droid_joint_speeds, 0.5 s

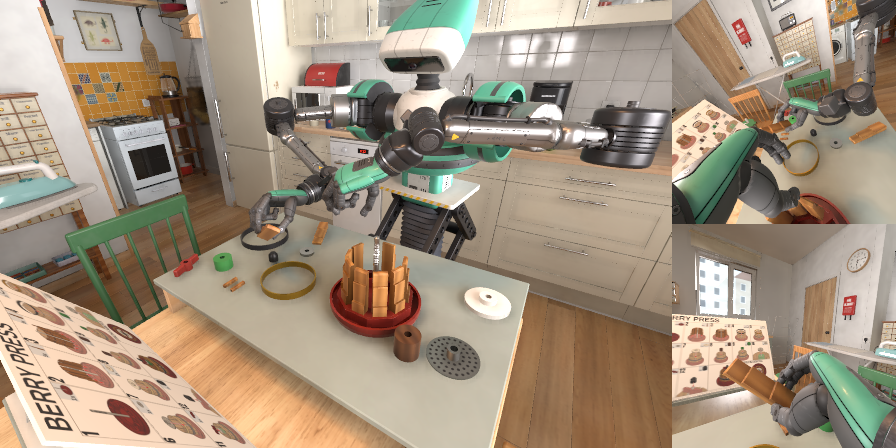R joints 97 37 -116 118 0 -84 148, 565 -70 252, 71 28 -64, 67 -54 51, 22, tips 16 29 124, 24 66 125, 7 66 125, -10 43 56, -22 42 51. L joints 104 62 -93 109 116 -51 -7, 465 102 326, -13 -25 -96, -61 79 -12, 40, tips 15 -19 124, 24 -74 126, 7 -74 126, -10 -40 66, -22 -39 60. Torso joints 280. Base. Camera 902 507 595, -62 -64 -45, -71 71 -3

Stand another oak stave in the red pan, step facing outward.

[-0.80, -0.49, 0.29, -0.19, -1.12, -0.92, 0.16, 0.92, -0.002, -0.014, 0.008, 0.000, 0.004, 0.002, 0.000, 0.004, 0.002, 0.000, 0.000, 0.000, 0.000, 0.000, 0.000, 0.34, 0.04, -0.20, 0.29, -0.74, 0.06, 1.93, 0.59, 0.000, 0.000, 0.000, 0.000, 0.000, 0.000, 0.000, 0.000, 0.000, 0.000, 0.000, 0.000, 0.000, 0.000, 0.000, 0.001, 0.000, 0.000, 0.000]
